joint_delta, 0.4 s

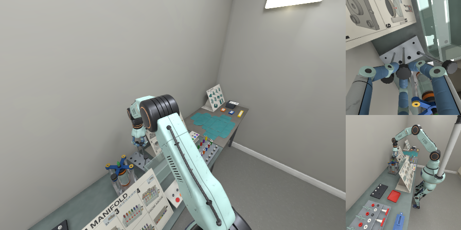R joints 13 40 77 1 57 -145, 576 -137 210, 0 0 -100, -65 76 0, 23, tips 0 -18 146, 17 10 146, -18 10 146. Torso joints 309. Base. Camera 30 143 804, 57 -63 -53, -74 -67 0

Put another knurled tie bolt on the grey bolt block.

R500509504500487500487t500501499i497499499m503499499 B500500500
